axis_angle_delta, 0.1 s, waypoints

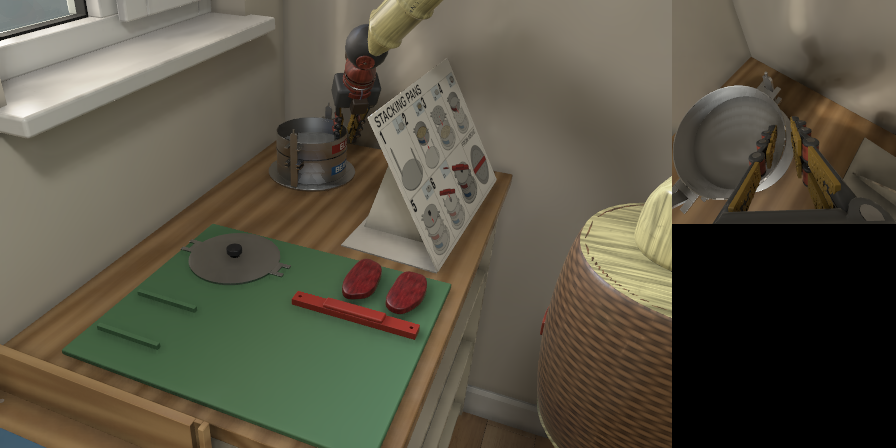R 747 -277 99, 37 -42 -83, -73 -68 1, 22. Base. Camera 119 876 626, 42 -75 -51, -87 -50 2

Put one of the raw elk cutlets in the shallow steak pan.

position: 0.0 0.0 3.0; rotation: 0.24 -0.97 0.08 0.8; gripper: 6.2
base: 0.0 0.0 0.0
